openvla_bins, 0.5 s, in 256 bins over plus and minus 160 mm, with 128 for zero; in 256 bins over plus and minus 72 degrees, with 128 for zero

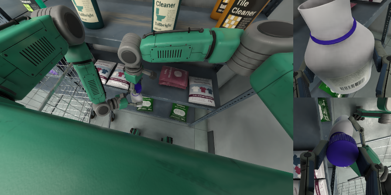R -51 -52 508, -1 47 88, -46 78 -42, 46. L -59 -5 622, 81 -26 53, 51 76 -40, 87. Base. Camera 640, 0 -47 -88

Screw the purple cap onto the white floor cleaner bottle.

120 129 141 128 128 128 81 128 128 128 128 128 128 170 128 128 128
